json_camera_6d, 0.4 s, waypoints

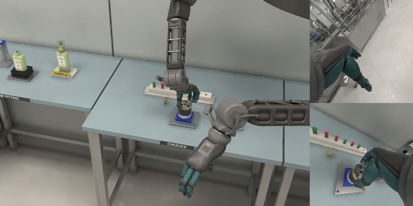R 133 1 1764, 0 79 61, 63 -48 61, 66, tips 15 6 124, 21 87 126, 4 88 126, -12 88 121. L 120 217 1154, 0 79 61, 74 -41 53, 96, tips 15 12 123, 21 -106 124, 4 -106 125, -13 -107 122. Base. Camera 1171, 0 -79 -61
{"right": {"position": [0.133, 0.001, 1.764], "rotation": [-0.778, -0.383, 0.498, 0.629, -0.478, 0.614], "gripper": 0.066, "thumb": [0.015, 0.006, 0.124], "index": [0.021, 0.087, 0.126], "middle": [0.004, 0.088, 0.126], "ring": [-0.012, 0.088, 0.121]}, "left": {"position": [0.120, 0.217, 1.154], "rotation": [-0.670, -0.454, 0.587, 0.742, -0.411, 0.530], "gripper": 0.096, "thumb": [0.015, 0.012, 0.123], "index": [0.021, -0.106, 0.124], "middle": [0.004, -0.106, 0.125], "ring": [-0.013, -0.107, 0.122]}, "base": [0.000, 0.000, 0.000]}

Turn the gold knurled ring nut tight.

{"right": {"position": [0.133, 0.002, 1.763], "rotation": [-0.872, -0.298, 0.389, 0.490, -0.536, 0.687], "gripper": 0.067, "thumb": [0.015, 0.006, 0.125], "index": [0.021, 0.088, 0.126], "middle": [0.004, 0.088, 0.125], "ring": [-0.012, 0.088, 0.122]}, "left": {"position": [0.120, 0.217, 1.154], "rotation": [-0.670, -0.454, 0.587, 0.742, -0.411, 0.529], "gripper": 0.096, "thumb": [0.015, 0.012, 0.123], "index": [0.021, -0.106, 0.124], "middle": [0.004, -0.106, 0.125], "ring": [-0.013, -0.107, 0.122]}, "base": [0.000, 0.000, 0.000]}
